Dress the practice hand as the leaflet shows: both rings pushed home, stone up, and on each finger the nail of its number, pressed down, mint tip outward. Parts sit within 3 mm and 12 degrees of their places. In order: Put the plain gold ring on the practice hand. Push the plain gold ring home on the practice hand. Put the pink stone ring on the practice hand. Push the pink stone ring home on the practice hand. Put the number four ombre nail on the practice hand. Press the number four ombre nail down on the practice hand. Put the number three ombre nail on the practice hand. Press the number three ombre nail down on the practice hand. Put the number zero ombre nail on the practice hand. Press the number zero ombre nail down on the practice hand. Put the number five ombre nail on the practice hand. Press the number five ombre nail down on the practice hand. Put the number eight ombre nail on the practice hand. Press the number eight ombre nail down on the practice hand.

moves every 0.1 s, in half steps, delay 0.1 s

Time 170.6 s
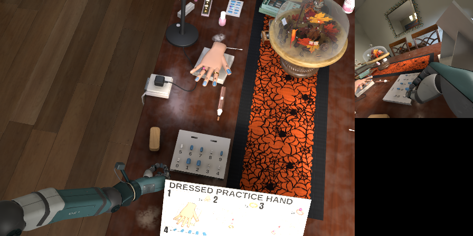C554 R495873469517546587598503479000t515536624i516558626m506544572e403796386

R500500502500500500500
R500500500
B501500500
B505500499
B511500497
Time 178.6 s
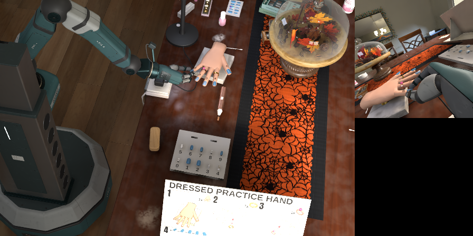C554 R520885583569542559564503423000t515536624i516558626m506544572e408797572

R500504500
hold
R500502500
hold
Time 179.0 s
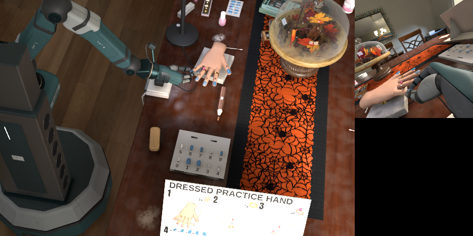C554 R520885583569542559564503423000t515536624i516558626m506544572e408797572

Rt500501500i500499500
Rt500499500i500501500
Rt500496500i500503500
Rt500495500i499505500
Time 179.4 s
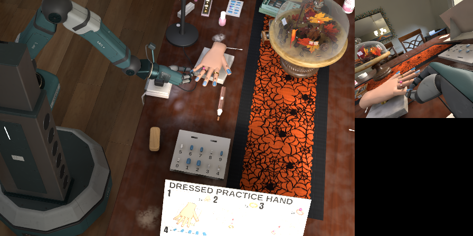C554 R520885583569542559564503423000t515536625i516558626m506544572e408797572

Rt500496500
Rt500498500m500500501
Ri500501500
R500498500m500500501
R500496500m500500501
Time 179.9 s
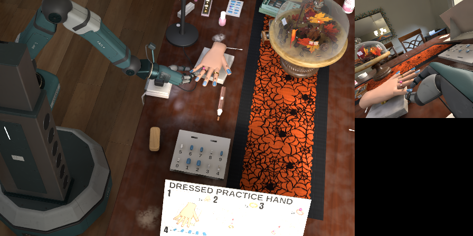C554 R520885583569542559564503423007t515532624i515562626m506544573e408797572

R500492500i500500499
R504486503
R506482503
R504488503
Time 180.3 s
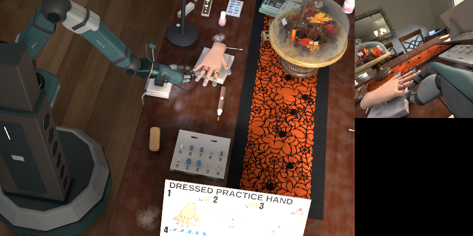C554 R520883583569542559564503423007t515531624i515562625m506544574e407796572

hold
hold
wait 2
Rt500505500i500497501
hold
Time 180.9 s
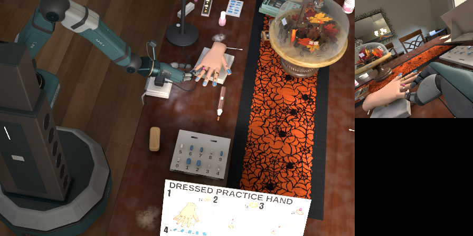C554 R520882583569542559564503423004t515533625i515561626m506544574e407796572

Rt500505500i500496500
Rt500505500i501493500
Rt500505500i501494500
Rt500505500i501494500
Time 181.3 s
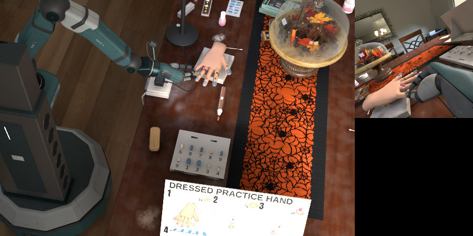C554 R520882583569542559564503423000t515538625i516556626m506544574e407796572

Rt500505500i501495499
Rt500504498i501494498
R500502500t500508497i501490497m500500497
R502506500t500504498i501494498
R502510500m500500497
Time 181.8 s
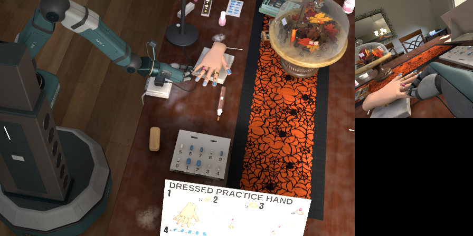C554 R521883583569542559564503423000t515541624i517552626m506544572e407796572

R500510500m500500497
R498506500t500504499i500501500m500500498
R500506500t501509498i501495498
Ri500496499m500500499
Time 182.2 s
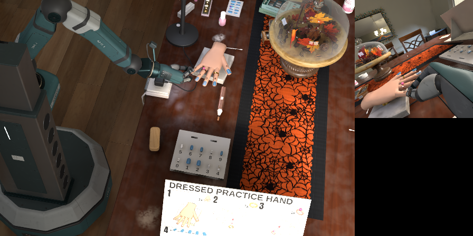C554 R521884583569542559564503423000t515538625i517549625m506544569e408797572

R500504500i500495499
Rt500511497i500494498m500500498
Rt500511497m500500498
Rt500511497i501492497m500500497
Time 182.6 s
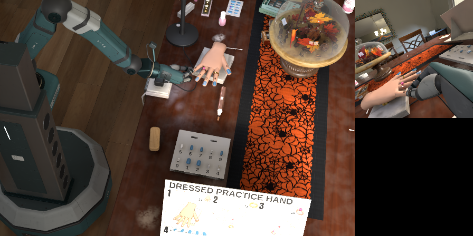C554 R521884583569541559564503423000t516540625i517550625m506544568e408797572

Rt500512497i501491497m500500497
hold
Rm500501498
hold
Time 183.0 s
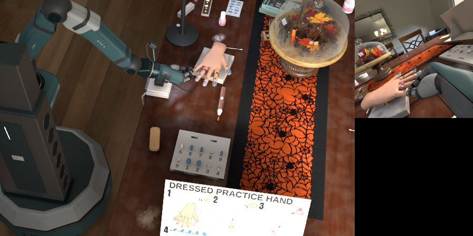C554 R520884583569541560564503423000t516540626i517550625m506545564e408797572

R502502500t501518494i503485494
R502494500t502527488i505476488m500500501
R500486500t503531485i506472485m500499500
R500478500m500500499
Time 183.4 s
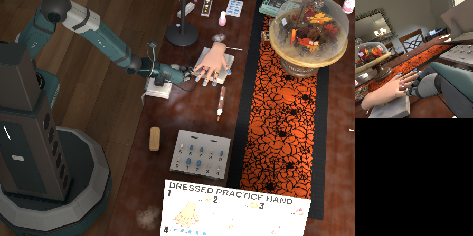C554 R521883583569542560564503423000t514542625i517550625m506545565e407796572

R497470495t504525489i505477488m500500499
R490462488500502500500t503506496i501496498m500499504
R477460479500504500500t503488500i499518501m500498508
R466462467500506500500t502479500i499519500m500500507
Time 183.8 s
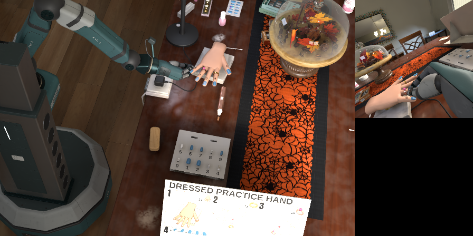C554 R517874580570542558563503422000t515539624i517556626m506543569e400793572

R461468464500508500500i498521500m500500506
R462476466500506500500t500485500i499513500m500500502
R468482471500506500500m500500502
R473486476500506500500m500500502
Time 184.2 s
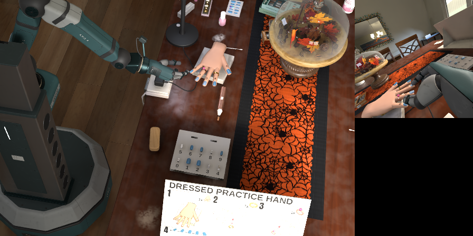C554 R510870573572542555559503419023t515521624i515573626m506543573e391789570

R482490483
R491496491
R498500498
hold
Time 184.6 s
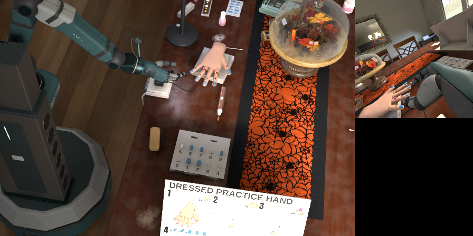C554 R508869571573542554558503418024t515520624i515574626m506543574e388788570

hold
hold
hold
hold
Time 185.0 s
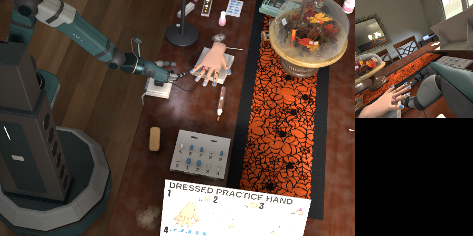C554 R508869571573542554558503418024t515520624i515574626m506543574e388788570

hold
hold
hold
hold
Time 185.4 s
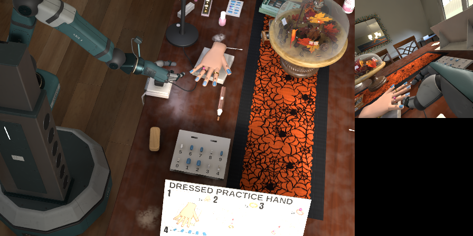C554 R508869571573542554558503418024t515520624i515574626m506543574e388788570

done
